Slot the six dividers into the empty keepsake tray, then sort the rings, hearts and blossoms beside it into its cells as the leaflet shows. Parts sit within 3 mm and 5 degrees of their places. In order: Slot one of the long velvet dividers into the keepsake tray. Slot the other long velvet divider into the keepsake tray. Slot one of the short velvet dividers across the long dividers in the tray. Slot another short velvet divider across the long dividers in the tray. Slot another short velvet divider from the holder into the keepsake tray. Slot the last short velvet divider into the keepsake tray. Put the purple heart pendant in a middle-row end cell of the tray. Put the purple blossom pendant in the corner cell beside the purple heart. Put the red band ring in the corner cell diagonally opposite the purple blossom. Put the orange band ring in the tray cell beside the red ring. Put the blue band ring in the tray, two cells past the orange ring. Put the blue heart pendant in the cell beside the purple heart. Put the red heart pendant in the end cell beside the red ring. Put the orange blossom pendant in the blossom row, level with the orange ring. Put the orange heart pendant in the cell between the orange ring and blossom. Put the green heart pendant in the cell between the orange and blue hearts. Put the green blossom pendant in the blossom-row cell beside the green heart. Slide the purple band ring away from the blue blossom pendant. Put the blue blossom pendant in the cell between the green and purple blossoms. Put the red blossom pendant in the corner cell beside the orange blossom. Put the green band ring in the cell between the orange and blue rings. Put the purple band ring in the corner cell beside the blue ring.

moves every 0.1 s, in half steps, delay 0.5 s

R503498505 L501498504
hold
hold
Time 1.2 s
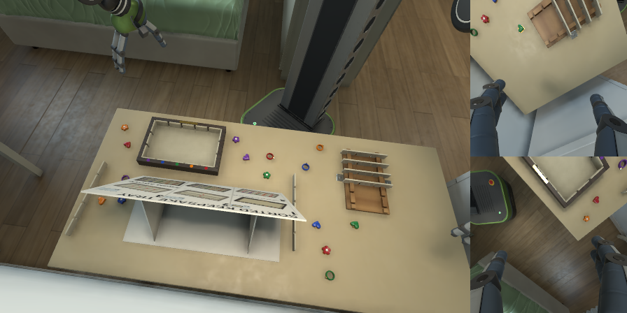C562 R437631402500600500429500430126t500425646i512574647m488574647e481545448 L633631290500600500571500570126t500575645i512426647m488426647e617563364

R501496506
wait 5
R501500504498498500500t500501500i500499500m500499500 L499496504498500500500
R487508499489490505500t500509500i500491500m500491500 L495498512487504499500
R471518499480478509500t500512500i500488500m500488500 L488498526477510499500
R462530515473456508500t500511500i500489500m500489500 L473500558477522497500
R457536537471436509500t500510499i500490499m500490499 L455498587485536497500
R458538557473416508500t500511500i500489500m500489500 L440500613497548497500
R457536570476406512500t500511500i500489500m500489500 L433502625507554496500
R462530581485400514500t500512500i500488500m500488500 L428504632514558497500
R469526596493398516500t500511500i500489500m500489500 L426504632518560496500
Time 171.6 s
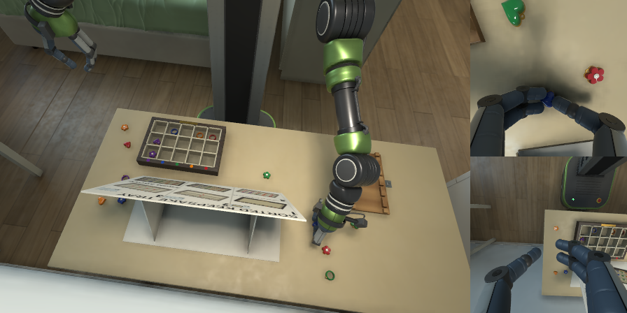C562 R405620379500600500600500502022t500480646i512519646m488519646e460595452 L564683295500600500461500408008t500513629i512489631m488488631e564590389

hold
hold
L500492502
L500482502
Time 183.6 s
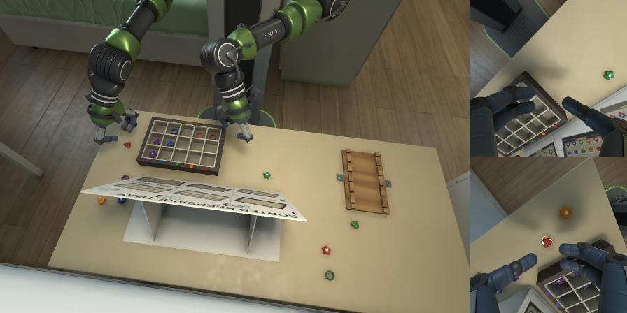C562 R419672358500600501555499583029t500476629i512522630m488522630e457595452 L507660358498600502563502422036t500527630i512474631m488474631e562597424

L630494504500442498500
L630494504498442499500
L630494504499442496500
L628492505499442496500
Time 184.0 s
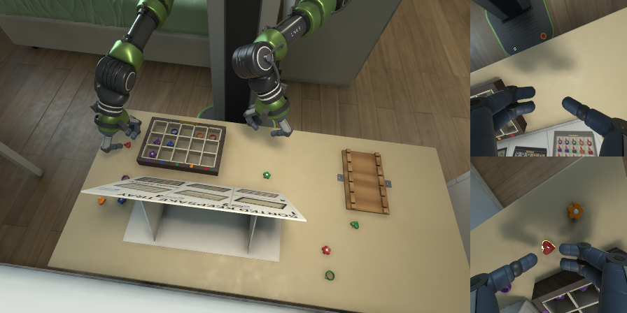C562 R420678357500600500553500585029t500476629i512522630m488522630e456596449 L530659358498600501586502449036t500527630i512474631m488474631e569596432

L628494505501442496500
L628494505500442498500
L628494503499444496500
L622494502499446496500
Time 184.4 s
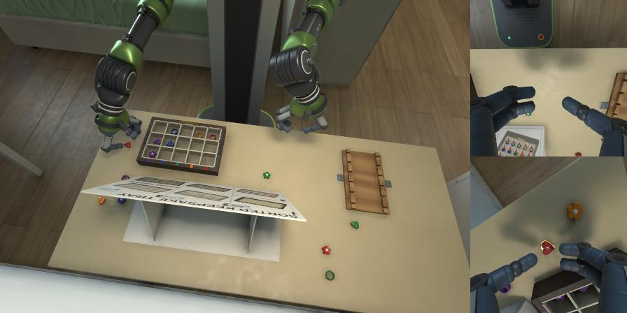C562 R420678357500600500553500585029t500476629i512522630m488522630e456596449 L553658358498600500598502482036t500527630i512474631m488474631e569595440

L601494503501456496500
L577496502501466498500
L546496502501480498500
hold
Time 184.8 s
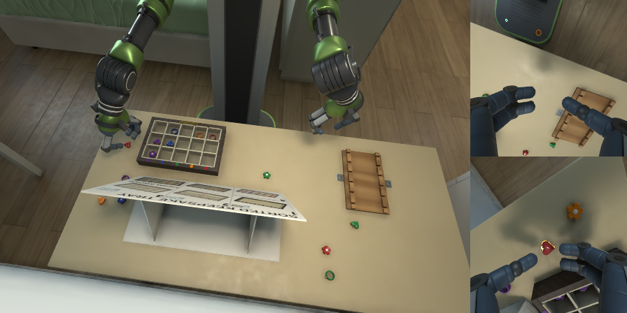C562 R420678357500600500553500585029t500476629i512522630m488522630e456596449 L576657359498600500598502518036t500527630i512474631m488474631e562595442

hold
hold
hold
hold
